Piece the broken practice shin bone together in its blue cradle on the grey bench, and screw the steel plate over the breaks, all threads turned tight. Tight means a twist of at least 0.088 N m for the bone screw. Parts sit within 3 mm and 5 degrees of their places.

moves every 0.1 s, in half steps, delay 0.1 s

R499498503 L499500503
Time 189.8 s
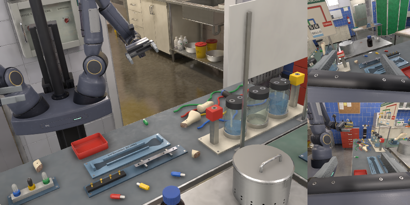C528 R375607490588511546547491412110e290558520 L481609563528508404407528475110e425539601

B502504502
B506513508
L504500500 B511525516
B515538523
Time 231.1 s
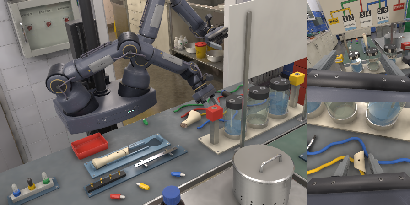C528 R557680549548576456433499426046e465593557 L581611591548508413415527456110e506547621

hold
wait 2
R498498501502500499460
R498498501502500499460
R498498501500500500460
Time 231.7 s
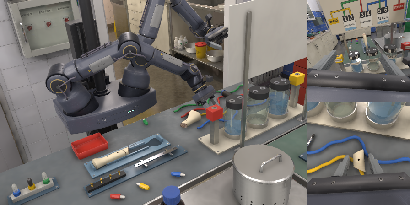C528 R557681549548576456433500426046e465594557 L581611591548508413415527456110e506547621

hold
R496498502500500500467
hold
R497492499
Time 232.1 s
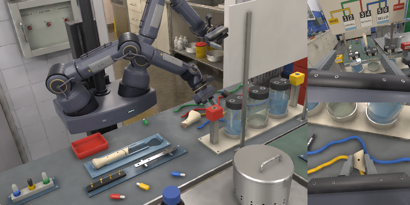C528 R557681549548576456433500426027e465594557 L581611591548508413415527456110e506547621

R497466499
R496434500500496500500
R490408498500486500500
R480398490500478500500
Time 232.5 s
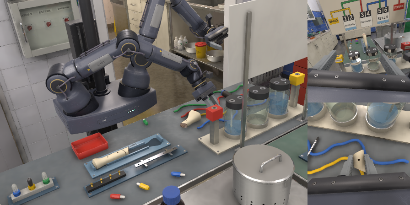C528 R557674549549576457434500425027e463589556 L581611591548508413415527456110e506547621

R456414473499474498500
R430446456500472500500
R414470446500470500500
R408488443500468500500
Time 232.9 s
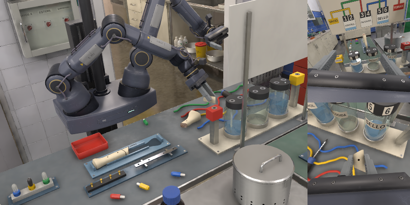C528 R548657544557575466449500414027e451570546 L581611591548508412415527456110e506547621

R404498444500466500500
R404500444500464500500e426456440
R404502444500464500500e428464439
R401502443501462502500e425472437
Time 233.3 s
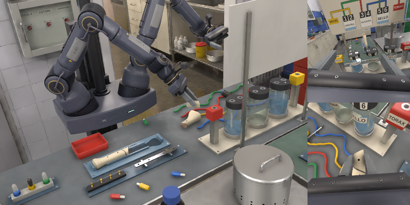C528 R531655533563575480469500405027e435557534 L581611591548508412415527456110e506547621

R402502445501462502500e419482424
R400502444500462500500e416492423
R401502443500464500500e419492444
R404500444500464500500
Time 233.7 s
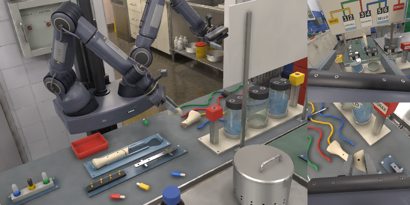C528 R507655520566575500500500400027e417552518 L581611591548508412415527456110e506547621

R405502446498464501500
R401500443498466501500
R400504442500468500500
R404510444500468500500
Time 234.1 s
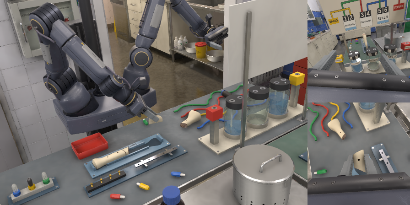C528 R489656510564575515524500403027e402551513 L581611591548508413415527456110e506547621

R419532453500472500500
R434556461500476500500
R460566477500484500500
R482560491500490500500
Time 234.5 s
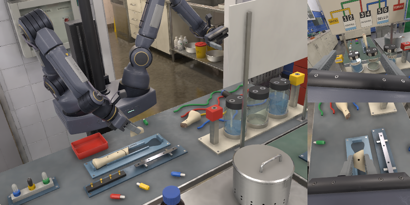C528 R468663498558575531546500411027e396555504 L580611591548508413415527456110e506547621

R493536499
R496510502
hold
hold
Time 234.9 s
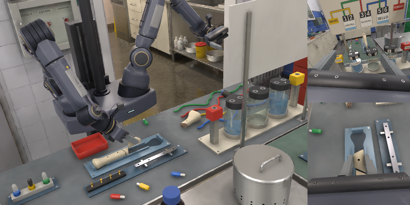C528 R466671497557575533550500414027e398560498 L580611591548508413415527456110e506547621

hold
hold
R500498500500498500500
R502498499
R502502499498498501500
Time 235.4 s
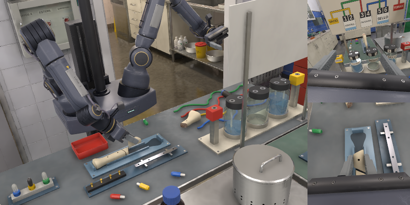C528 R466671497557575534551500414027e398560498 L580611591548508413415527456110e506547621

R500506500
R498508501
R497510499
R497510499
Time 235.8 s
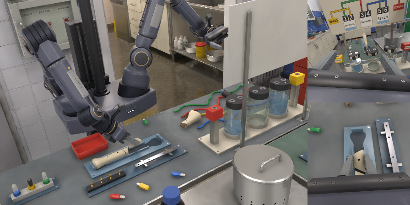C528 R467673496556576533552500414027e399561498 L580611591548508413415527456110e506547621

R497510499
R496510500
R496510500
R496510500
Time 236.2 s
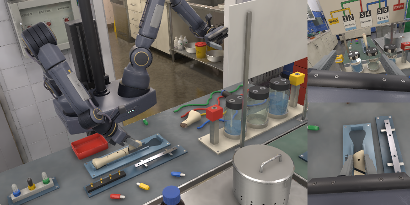C528 R466675496556576533552500414027e399563496 L580611591548508413415527456110e506547621

R496510500
R495510498
R495508498
R496506500
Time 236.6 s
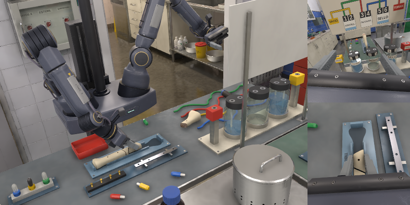C528 R466678496556576534552500414027e400564494 L580611591548508413415527456110e506547621

R496506500
R498508501
R498508501
R498498501
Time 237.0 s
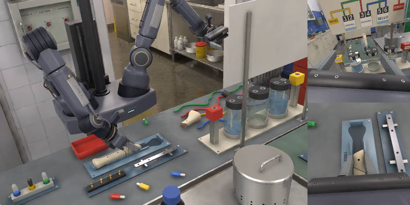C528 R465679496556576533551500414027e400566493 L580610591548508413415527456110e506547621

hold
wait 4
R498500501500500500519
hold
hold
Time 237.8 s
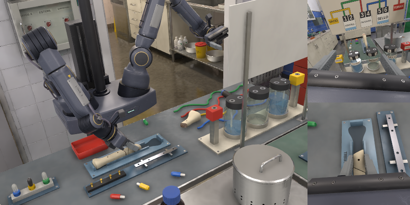C528 R465679496556576533551500414027e400565493 L580611591548508413415527456110e506547621

hold
hold
R498498501
R498496501
